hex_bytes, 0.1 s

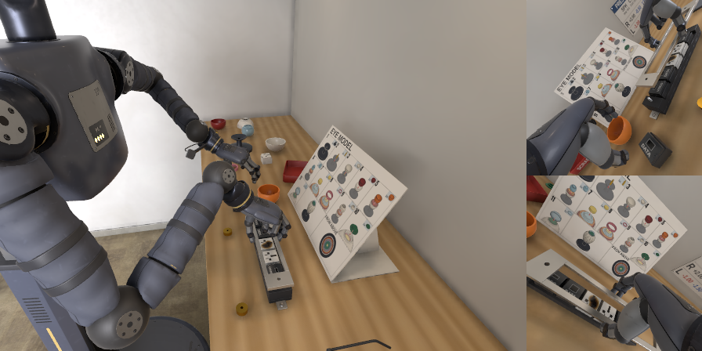R 3 513 597, 0 100 -1, 98 0 19, 53, tips 15 13 124, 23 81 125, 6 81 125, -10 43 56, -22 42 51. L -66 501 872, 30 95 7, -91 26 32, 60, tips 15 -9 124, 24 -84 125, 6 -84 125, -10 -40 66, -21 -39 59. Base. Camera 610, 0 49 87, 100 1 0

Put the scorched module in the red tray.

6F47B57D88008008009AC8008008008008008008008008008008008008008008008557C37F97EA8177C35FC800800800800800800800800800800800800800800800800800800
